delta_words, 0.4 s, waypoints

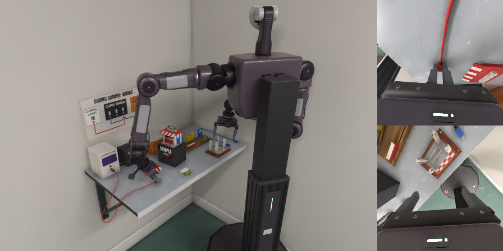R 205 677 1381, -14 99 -1, 99 14 3, 110. L -179 811 1135, 38 88 29, -60 0 80, 12. Base. Camera 828, -1 40 92, 100 1 0

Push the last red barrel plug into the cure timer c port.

R up 1 near 1 L left 5 up 25 away 10 ccw 6 close 12 B500500500
